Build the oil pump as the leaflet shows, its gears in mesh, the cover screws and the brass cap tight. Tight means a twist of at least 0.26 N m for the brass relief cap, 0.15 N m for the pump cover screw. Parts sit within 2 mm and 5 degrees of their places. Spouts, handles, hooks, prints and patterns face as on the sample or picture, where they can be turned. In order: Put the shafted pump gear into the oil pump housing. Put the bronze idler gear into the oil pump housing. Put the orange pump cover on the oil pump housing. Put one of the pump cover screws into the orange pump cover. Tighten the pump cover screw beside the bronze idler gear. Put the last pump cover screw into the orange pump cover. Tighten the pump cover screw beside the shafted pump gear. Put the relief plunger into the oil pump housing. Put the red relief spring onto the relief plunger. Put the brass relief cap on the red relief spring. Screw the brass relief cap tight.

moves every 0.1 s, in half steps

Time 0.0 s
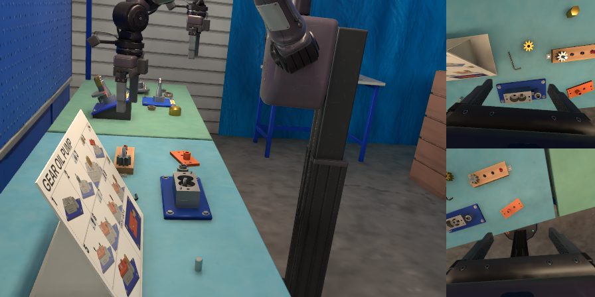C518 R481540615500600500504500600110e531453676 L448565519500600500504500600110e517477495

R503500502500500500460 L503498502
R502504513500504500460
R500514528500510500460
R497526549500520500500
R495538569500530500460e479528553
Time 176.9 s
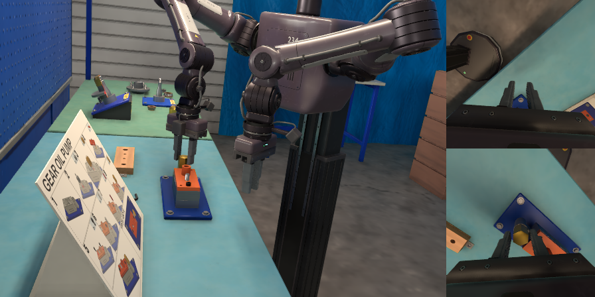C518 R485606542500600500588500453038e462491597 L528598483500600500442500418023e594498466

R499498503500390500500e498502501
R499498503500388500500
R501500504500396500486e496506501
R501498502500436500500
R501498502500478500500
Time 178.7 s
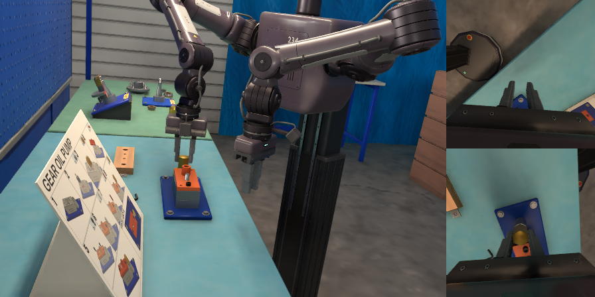C518 R485606542500600500599500489028e460494598 L528598483500600500442500418023e594498466

R499500503498608501500
R499500503498608501500e488526508
R499500503498608501500
R499500503498608501500
R499500503498608501500e493522504
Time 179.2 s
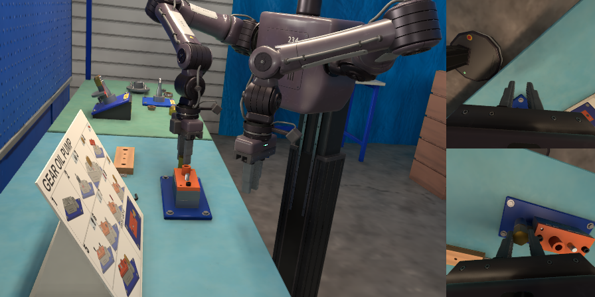C518 R485606542500600500542500409028e457501601 L528598483500600500442500418023e594498466

R499500503500608500500
R499500503500608500500
R499500503501608502500
R499500503501608502500e493522504
R499500504500608500500
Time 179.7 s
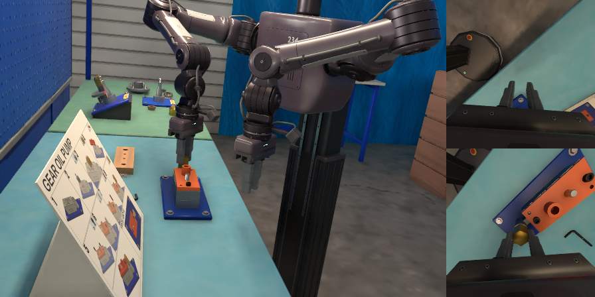C518 R485606542500600500445500417028e455508603 L528598483500600500442500418023e594498466

R499500504500606500500e501500497
R499500504501606502500
R499500504500608500500e501506497
R499500504500608500500e501496497
R499500504500608500500e503498495
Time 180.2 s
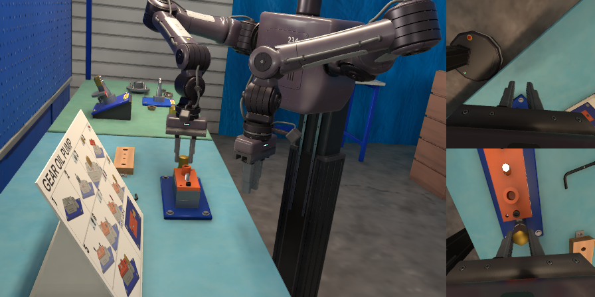C518 R485606542500600500400500503028e454508603 L528598483500600500442500418023e594498466

R499500504500608500500
R499500504500600500500
R499500504500564500500
R499500504500528500490
R499500503500512500490
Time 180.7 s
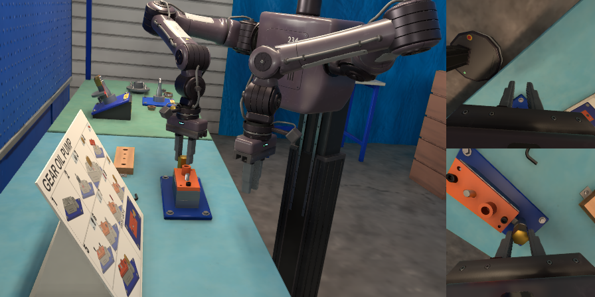C518 R485606542500600500416500555030e454511604 L528598483500600500442500418023e594498466

R499500503500508500490
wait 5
R499500503500508500510
R499500503500508500509
hold
hold
hold
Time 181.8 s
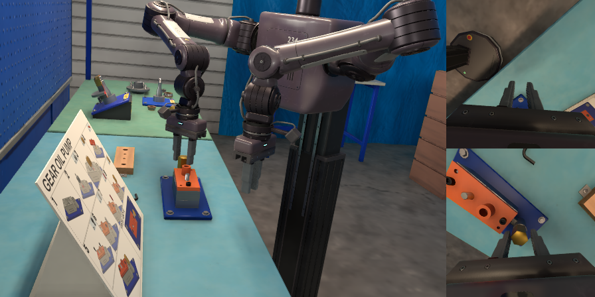C518 R485606542500600500418500557039e454512604 L528598483500600500442500419023e593498466

hold
hold
hold
hold
R501478502e505472496
R499458504500498500500e507450502
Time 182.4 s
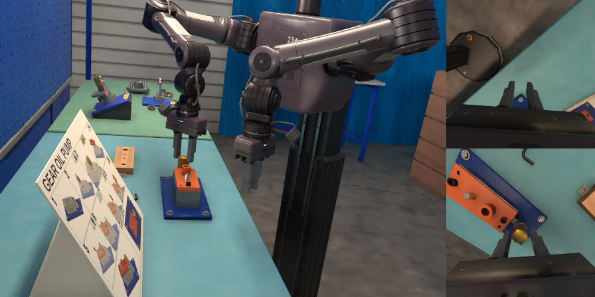C518 R485603542500600500418500558039e454509604 L528598483500600500442500418023e594498466

R490450516500492500500e504450520
R478452535500484500522e499460542
R456458557500470500500e497456568
R440468575500458500500e499460587
R437478582500456500500
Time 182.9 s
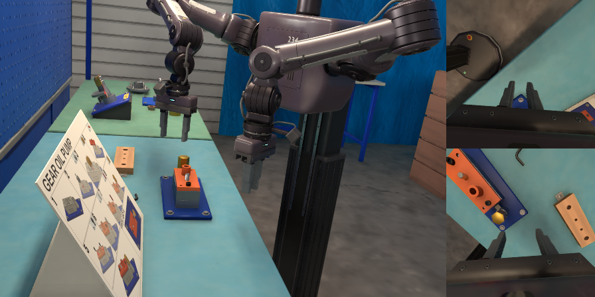C518 R474592555500600500406500535060e454496619 L528598483500600500442500418023e594498466

R439484577500458500500
R453486562500468500500
R466490545502480499500
R484494522
R496498508501498502500
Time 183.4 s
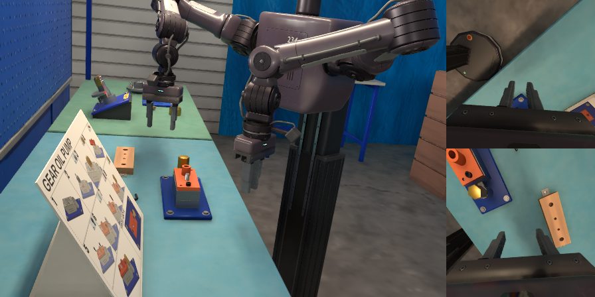C518 R464590567501600500401501515061e455497637 L528598483500600500442500418023e594498466

hold
hold
hold
hold
hold
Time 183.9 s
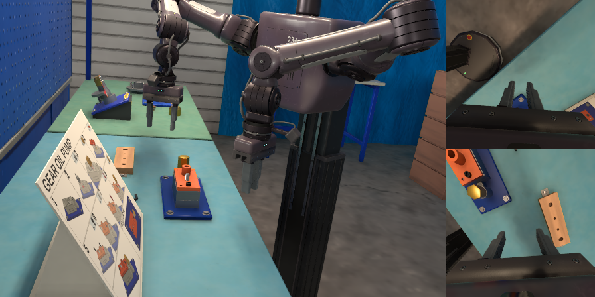C518 R464590567500600500401500515061e455497637 L528598483500600500442500418023e593498466

hold
hold
hold
hold
hold
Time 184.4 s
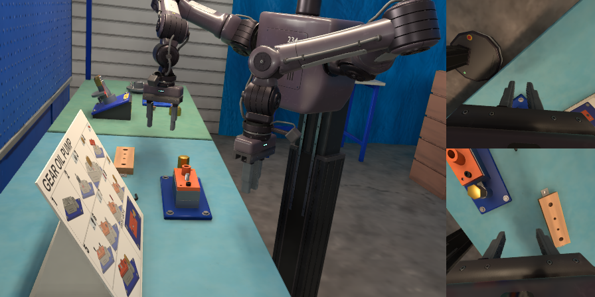C518 R464590567500600500401500515061e455497637 L528598483500600500442500418023e594498466

done
